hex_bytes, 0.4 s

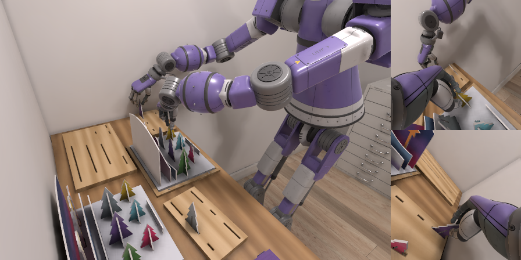R -242 451 977, -22 96 19, -83 -8 -55, 13, tips 15 33 124, 24 61 125, 6 61 125, -10 41 66. L -84 451 784, 0 100 8, 34 8 -94, 13, tips 15 -33 124, 24 -62 125, 6 -60 124, -10 -40 66. Base. Camera 1337, 1 52 86, 100 -3 0

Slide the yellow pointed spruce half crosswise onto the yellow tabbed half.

8097FC818800800800FED80084B8008017A58018007A78028008008007F085E6DC8017D7732DAE8008008008008008008047F2807800800800800800800
